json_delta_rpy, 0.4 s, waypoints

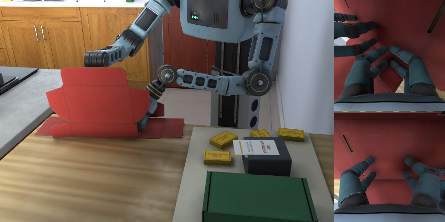R 579 -98 21, 16 12 -98, -63 78 0, 64, tips 18 -40 131, 19 40 131, -19 40 131, -19 -40 131. L 538 0 29, 62 -29 -73, -47 60 -64, 3, tips 19 10 131, 19 -10 132, -19 -11 132, -19 9 131. Base. Camera 1214 876 616, -63 -64 -44, -70 72 -3

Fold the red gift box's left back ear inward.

{"right": {"position": {"x": -0.6, "y": -1.2, "z": -10.9}, "rotation": {"roll": 0.2, "pitch": -0.2, "yaw": -0.2}, "grip": 0.62, "thumb": {"thumb_x": 0.3, "thumb_y": -1.9, "thumb_z": 0.3}, "index": {"index_x": 0.0, "index_y": 4.0, "index_z": 2.0}, "middle": {"middle_x": 0.0, "middle_y": 0.1, "middle_z": 0.0}, "ring": {"ring_x": 0.0, "ring_y": -0.3, "ring_z": 0.0}}, "left": {"position": {"x": -27.1, "y": 14.4, "z": -0.9}, "rotation": {"roll": -1.3, "pitch": 1.5, "yaw": -1.3}, "index": {"index_x": 0.0, "index_y": 0.1, "index_z": -0.3}, "middle": {"middle_x": 0.0, "middle_y": 0.5, "middle_z": 0.5}, "ring": {"ring_x": 0.0, "ring_y": 0.3, "ring_z": 0.1}}}
